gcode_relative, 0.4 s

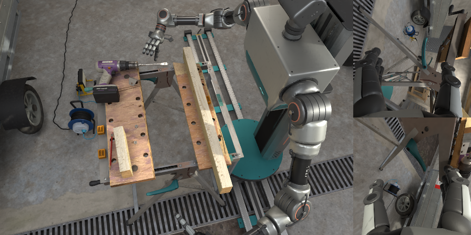R 523 -476 698, 46 71 -54, 30 45 84, 126, tips 0 -75 145, 23 74 147, 0 74 147, -23 74 147. L 527 450 609, 49 -79 -37, 20 -32 93, 126, tips 0 76 145, 23 -74 147, 0 -74 147, -23 -74 147. Camera 578 664 1817, -9 -53 -85, -98 18 -1

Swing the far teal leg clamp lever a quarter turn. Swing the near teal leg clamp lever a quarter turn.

T1 G91 G1 X0.0 Y0.0 Z-28.4
T2 G91 G1 X0.1 Y0.1 Z-27.2
